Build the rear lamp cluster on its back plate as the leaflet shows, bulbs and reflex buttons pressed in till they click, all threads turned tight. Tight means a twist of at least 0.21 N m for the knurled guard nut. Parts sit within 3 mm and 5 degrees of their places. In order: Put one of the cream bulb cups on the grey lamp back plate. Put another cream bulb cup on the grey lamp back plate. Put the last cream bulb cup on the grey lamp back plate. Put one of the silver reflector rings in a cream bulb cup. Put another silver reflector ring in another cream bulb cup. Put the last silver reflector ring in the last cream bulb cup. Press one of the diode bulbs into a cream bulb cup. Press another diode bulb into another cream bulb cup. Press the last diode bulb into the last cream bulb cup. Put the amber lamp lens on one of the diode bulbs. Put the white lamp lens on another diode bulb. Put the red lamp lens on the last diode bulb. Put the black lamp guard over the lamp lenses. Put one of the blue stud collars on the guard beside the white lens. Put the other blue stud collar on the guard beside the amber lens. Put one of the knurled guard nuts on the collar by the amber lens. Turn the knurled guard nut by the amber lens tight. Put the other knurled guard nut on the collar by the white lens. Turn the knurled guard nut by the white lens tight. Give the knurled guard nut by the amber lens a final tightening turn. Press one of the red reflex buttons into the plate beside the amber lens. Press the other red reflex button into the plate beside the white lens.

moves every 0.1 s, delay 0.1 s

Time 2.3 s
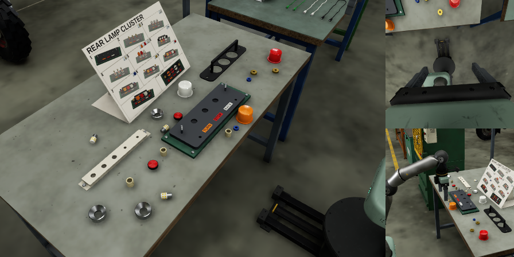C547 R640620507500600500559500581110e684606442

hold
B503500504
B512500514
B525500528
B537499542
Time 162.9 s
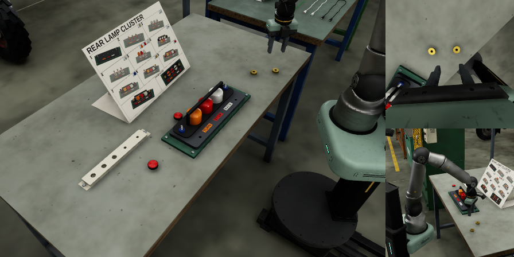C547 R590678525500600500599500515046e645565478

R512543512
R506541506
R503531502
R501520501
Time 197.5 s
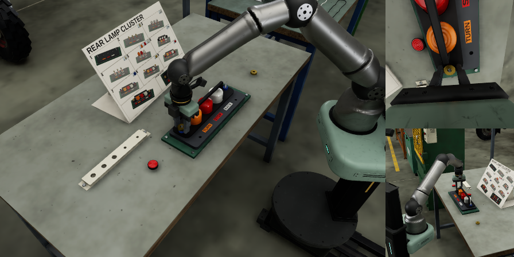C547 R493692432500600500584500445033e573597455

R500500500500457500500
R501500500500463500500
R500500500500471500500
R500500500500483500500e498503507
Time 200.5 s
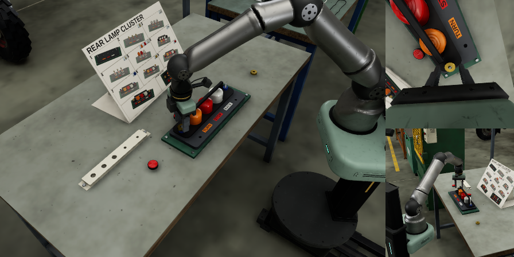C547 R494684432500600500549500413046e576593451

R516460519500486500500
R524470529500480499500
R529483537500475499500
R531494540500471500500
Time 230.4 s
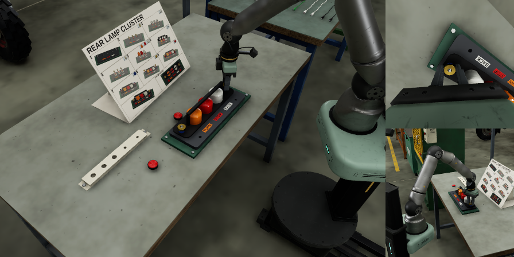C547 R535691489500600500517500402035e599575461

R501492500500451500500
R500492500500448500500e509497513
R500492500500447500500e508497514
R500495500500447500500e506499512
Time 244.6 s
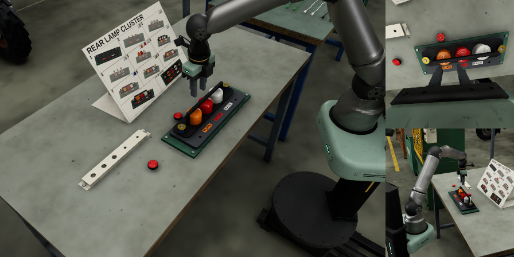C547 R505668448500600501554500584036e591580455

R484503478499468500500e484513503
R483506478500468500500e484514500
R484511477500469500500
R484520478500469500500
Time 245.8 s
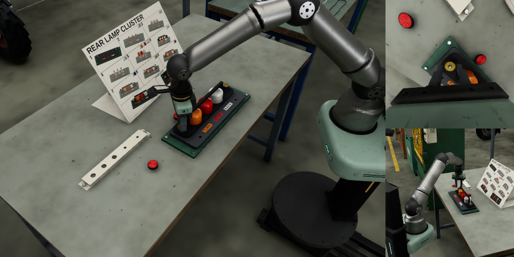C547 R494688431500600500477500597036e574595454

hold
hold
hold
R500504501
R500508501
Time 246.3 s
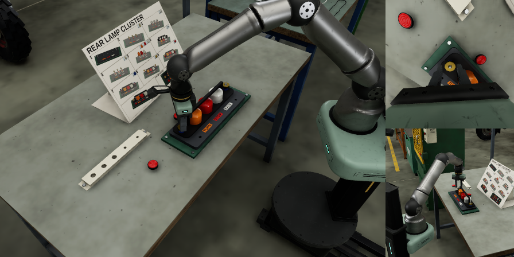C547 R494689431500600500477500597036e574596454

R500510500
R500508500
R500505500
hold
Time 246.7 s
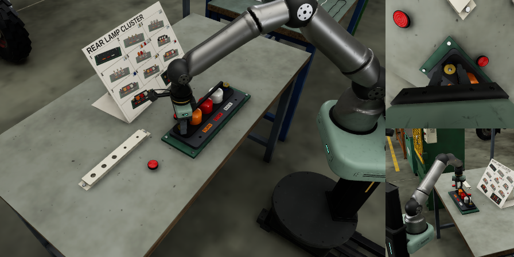C547 R494692432500600500477500597036e573597454

hold
hold
R500500500500500500465
hold
hold
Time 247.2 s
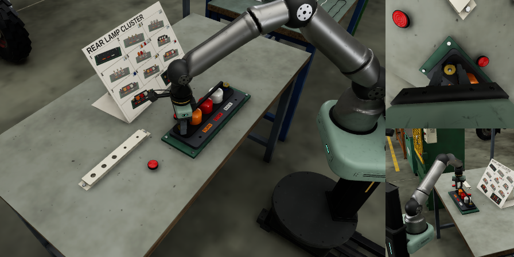C547 R494692432500600500477500597027e573597454

hold
R500500500500505500500
R500500500499514500500
R500500500499524500500
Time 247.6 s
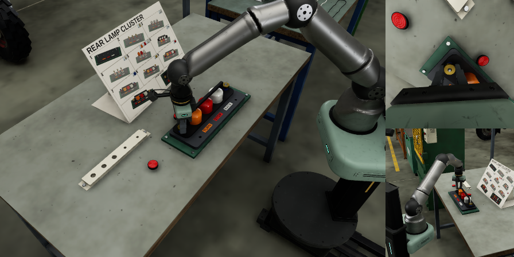C547 R494693432500600500486500599026e573597453

R500500500500532500500
R500500500500535500500
R500500500500536500500
R500500500500536500500
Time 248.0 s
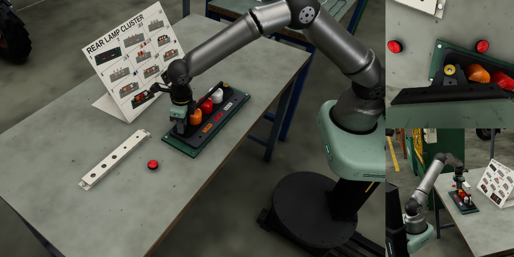C547 R494693431500600500536500593027e574596449

R500500500500536500500
R500500500500536500500
R500500500500537500500
R500500500500537500500e501499493
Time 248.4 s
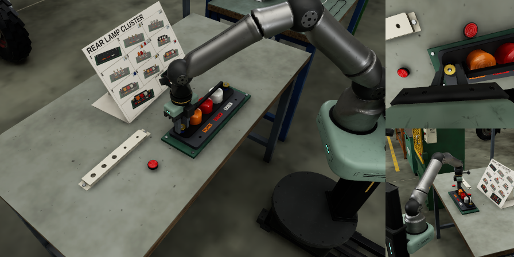C547 R494693431500600500579500561027e574595444

R500500501500537500500
R500500501500532500500
R500500500500521500500
R500500500500514500500
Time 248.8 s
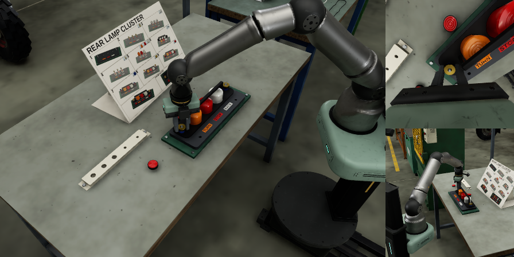C547 R493693431500600500598500522027e575595442

R500500501500513500500
R501500500500513500500
R501500500500513500500
R500500500500518499500
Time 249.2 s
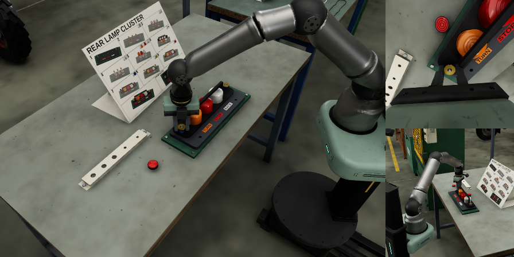C547 R493693431499600500600501503027e575595440

R500500500500528499500
R500500500500531500500
R500500500500527500500
R501500500500520500500
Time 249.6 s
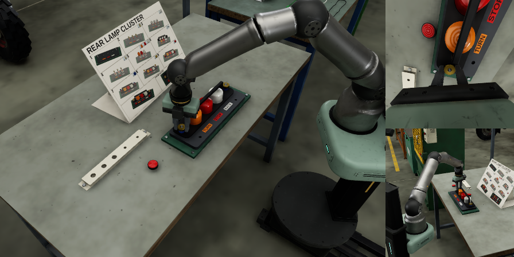C547 R493693431500600499593500463027e575595437

hold
hold
hold
R501500500500501500525
hold
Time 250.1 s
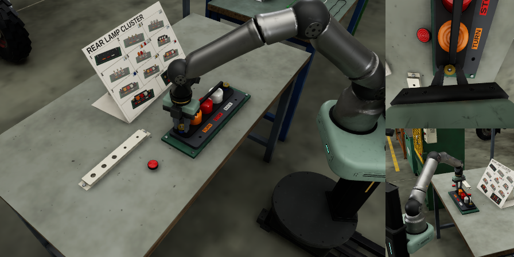C547 R493693431500600500590500456027e575595436

hold
hold
R499496500
R499489500
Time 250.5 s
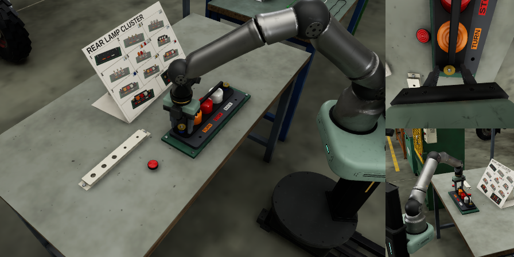C547 R494692431500600500589500455052e576595436

R500478502500497500500
R500466505500491500500
R498465511500483500500
R497473517501475500500
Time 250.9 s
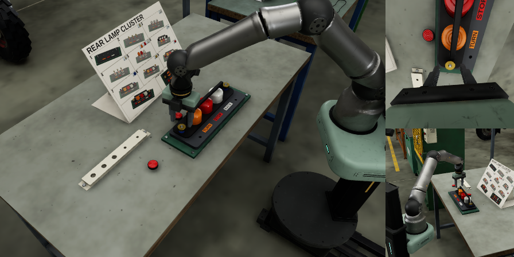C547 R493681433499600499593500464052e579591438

R497483520501471499500
R496490520500470500500
R496497520500470500500
R496500520500469500500
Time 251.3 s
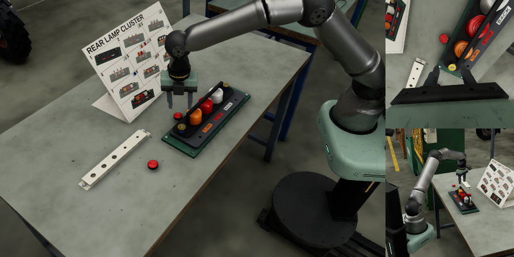C547 R492674442499600500600501507052e579590445

R497504519500469500500
R497508520500469500500
R497517519500470500500
R496529519500472500500
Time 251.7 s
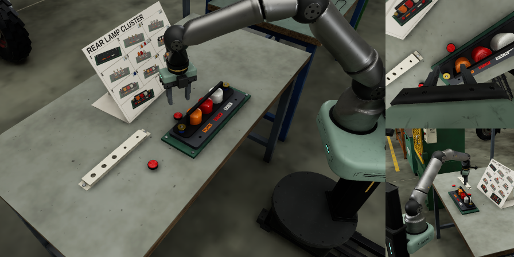C547 R490677450500600500585501552052e577592452

R497537515500478500500e489515516
R498537509500486500500
R500531504500493500500
R500522501
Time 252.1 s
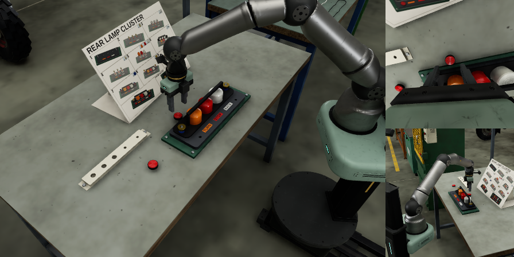C547 R489692456500600500567500574052e572599457

R500513501
R500507500
R500503500
R500501500
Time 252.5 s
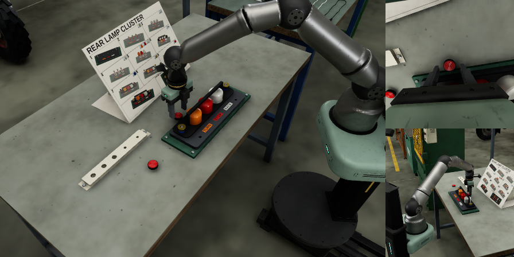C547 R489697456500600500566500575052e571600457

hold
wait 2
R500504500
R500508500
R499509500
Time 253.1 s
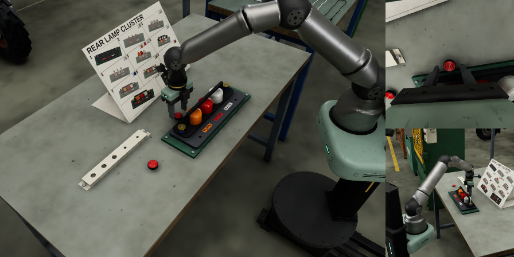C547 R489699456500600500567500575052e571601457

R500507500
R500505500
R500503500
hold
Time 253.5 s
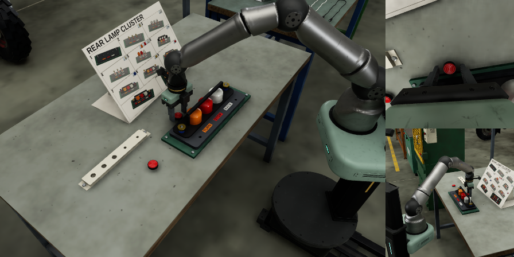C547 R489702456500600500567500575052e570602457

hold
R500500500500500500471
hold
hold
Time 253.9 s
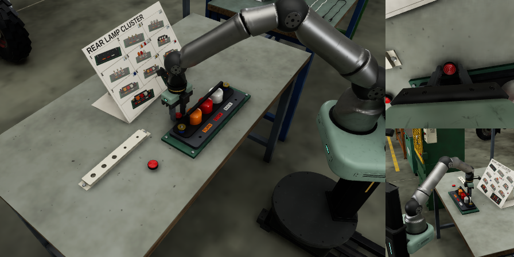C547 R489702456500600500567500575033e570602457

hold
R500499500
R500492500
R501481499
R502466498
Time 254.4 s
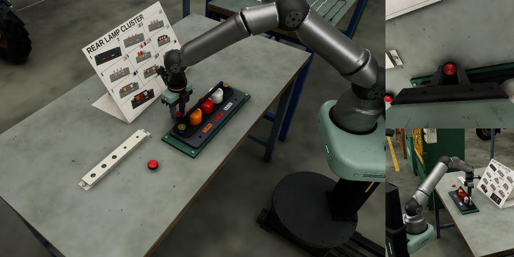C547 R489698456500600500567500575033e571600457

R503454496
R506449491
R510450485
R516458476
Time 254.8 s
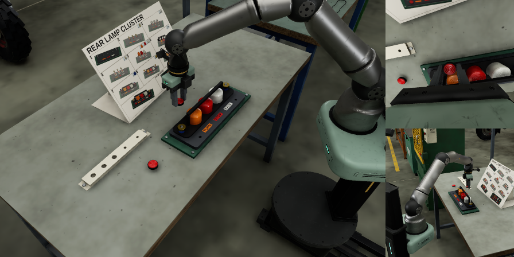C547 R492677452499600500567501575033e579591454

R522469469
R527486462
R528503459
R525522463
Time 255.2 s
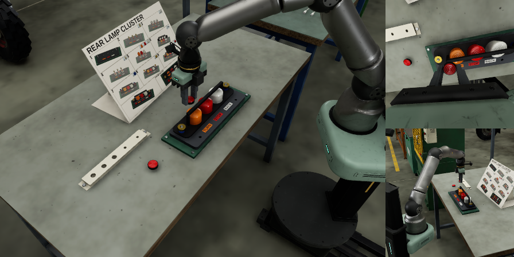C547 R503670436500600500567500575033e588582448

R519536472
R512543482
R507543490
R503534496
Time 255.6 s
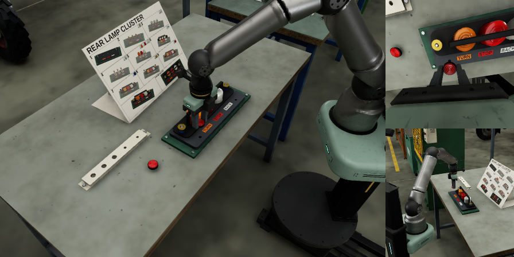C547 R509687427500600500567500575033e586584444

R501521499
R500511500e495504503
R500506500
hold
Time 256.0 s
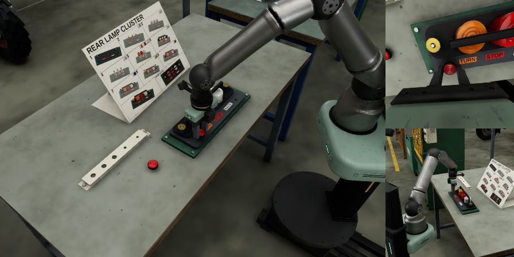C547 R509694427500600500567500575033e583586444

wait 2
R500500500
R500502500
R500504500
R500505500
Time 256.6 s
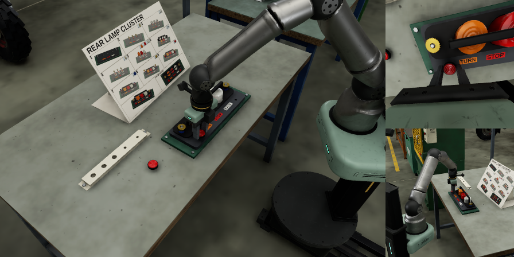C547 R509694427500600500567500575033e583586444

R500505500
R500505500
R500506500
R500508500
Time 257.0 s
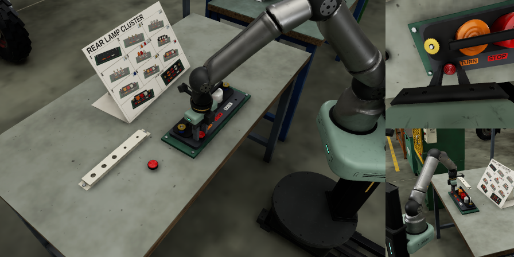C547 R509696427500600500567500575033e582587444

R500506500
R501507499
R501508499
hold
hold
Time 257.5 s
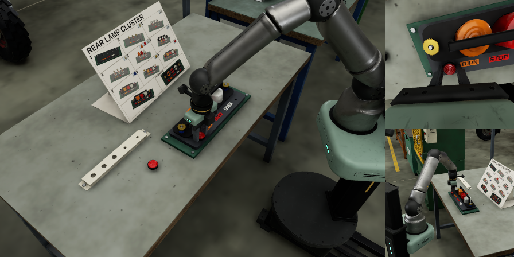C547 R509697427499600500567500575033e582587444

R501507499
R501505499
R501503499
R501501499
hold
hold
R501501499500500500520
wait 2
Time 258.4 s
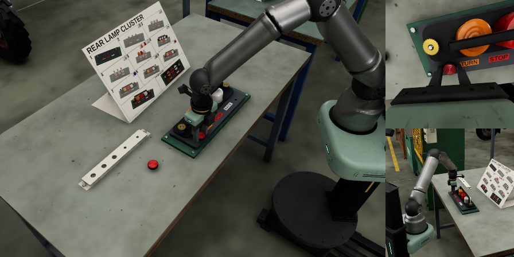C547 R509697427499600500567500575053e582587444

hold
R499495500
R499489500
R493484496501498501500
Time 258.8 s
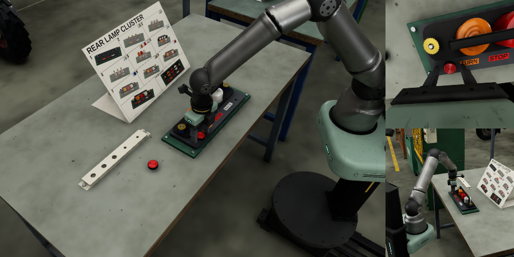C547 R509695427499600500567501575053e583586444

R483481488502496502500
R473485481503495503500
R466492476504494505500
R462498474504493506500
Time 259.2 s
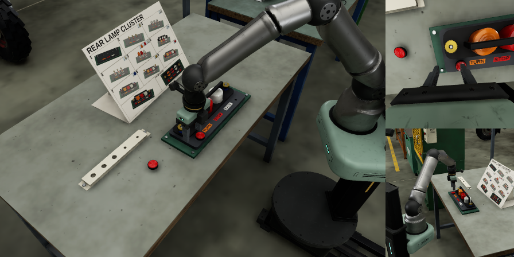C547 R498689419494600504561500579053e580590439

R461501472504492506500
R461504473504492506500
R461506473504493506500
R464508475503493506500
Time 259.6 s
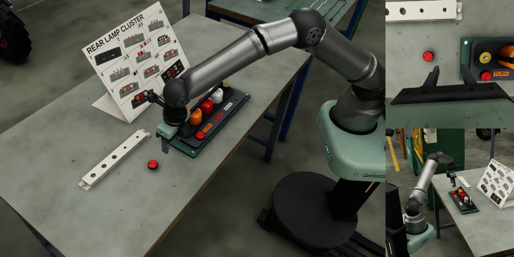C547 R481690407485599509551500586053e571603430

R469511478503493506500
R477513484502495505500
R487513491
R494510497
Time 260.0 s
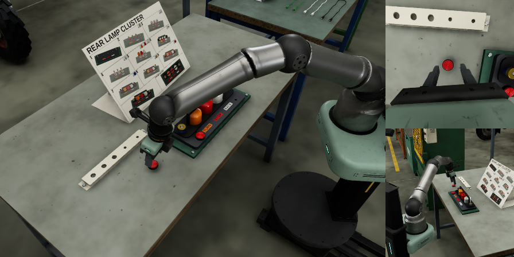C547 R471695400479597511545500589053e565615424

R498506499500500501500
R500503500
hold
hold
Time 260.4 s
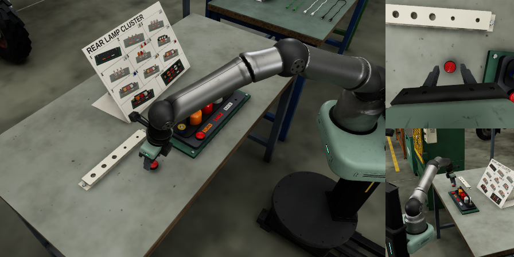C547 R470697400478597511545500589053e565616424

hold
R500504500
R500509500
R500510500
R500507501
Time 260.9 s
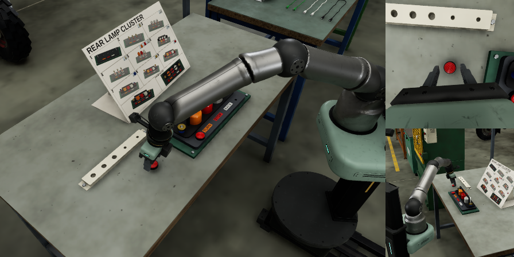C547 R470699400478597511545500589053e565617424

R500505501
R500504500
hold
hold
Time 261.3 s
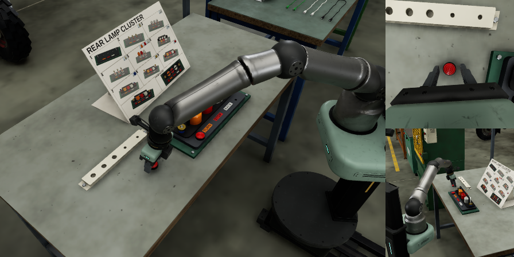C547 R470701400478597511545500589053e564618424

hold
R500500500500500500470
hold
hold
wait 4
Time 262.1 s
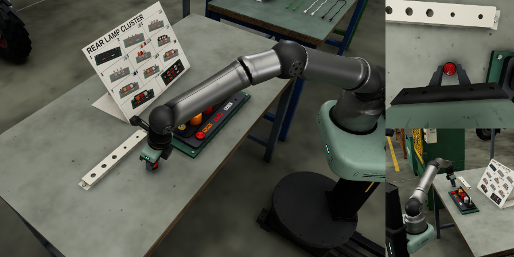C547 R470701400478597511545500589033e564618424

hold
R500495500
R500487500
R502475502
R505463506
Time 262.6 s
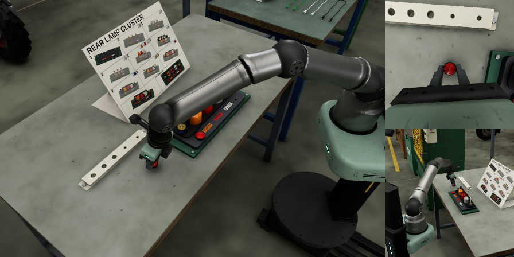C547 R471697400478597511545500589033e566615424

R511456512500501500500
R518457519500502500500
R526466526500503499500
R532476532500503499500
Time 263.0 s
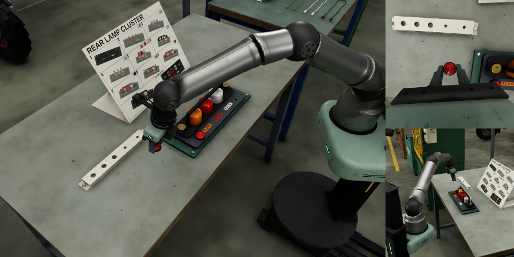C547 R478678408478597511547501588033e574599430

R534486536500504500500e529461523
R536493537500504500500
R536498538500504499500
R537500537500504499500
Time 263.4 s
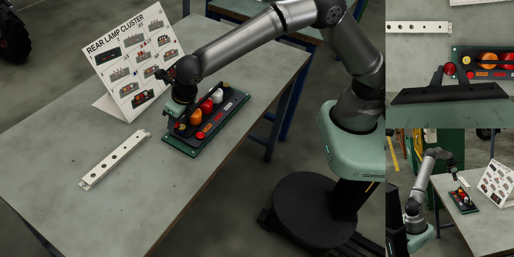C547 R492674422478597512552501586033e588583439

R537500538501504499500
R536500538501504499500
R536500538500504500500
R536500538500503500500
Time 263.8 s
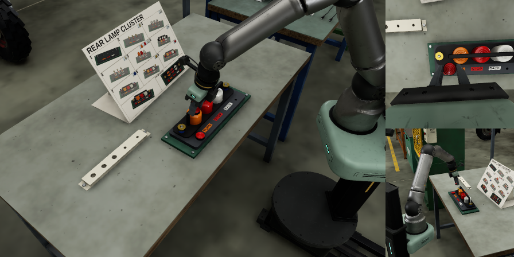C547 R508674439480597514557500582033e601573445

R536500538500503499500
R536500538500504499500
R537501537500504500500
R537504537500504500500
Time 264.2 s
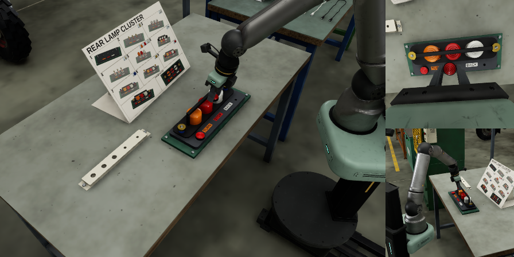C547 R525674456480597514561501579033e613567450

R535510537500504499500
R533517534500503499500
R527525528500503500500
R520533521
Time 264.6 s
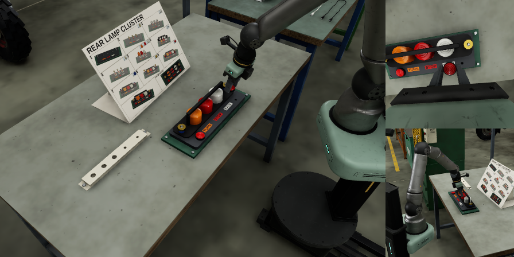C547 R540680471481597515565501576033e619565453

R512532512501501500500
R505524506501501500500
R501514501
R500507500
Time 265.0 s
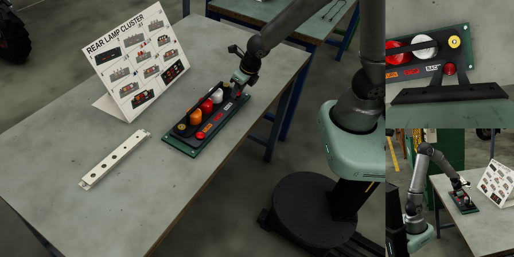C547 R544692476482597516566500575033e613567454

R500503500
hold
hold
hold
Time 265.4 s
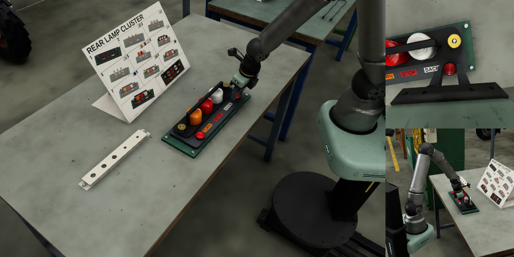C547 R544693476482597516566500575033e612568454

R500500500
R500502500
R500504499
R500505499
R500505500
R500506500
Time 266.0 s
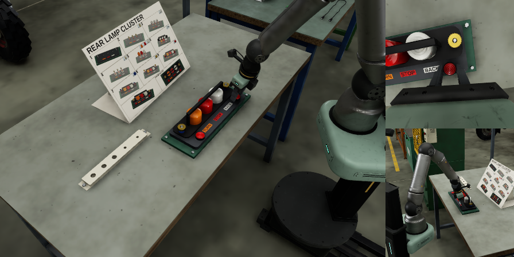C547 R544695476482597516566500575033e611568454

R500506500
R500505500
R500507500
R500507500
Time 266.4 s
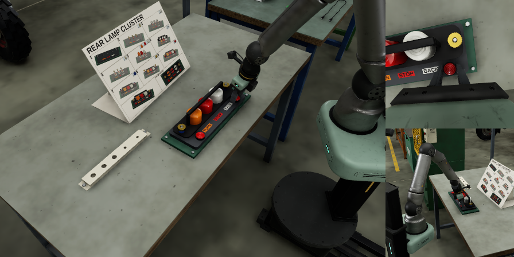C547 R544696476481597516567500575033e610569454

R500508500
hold
hold
R500506500
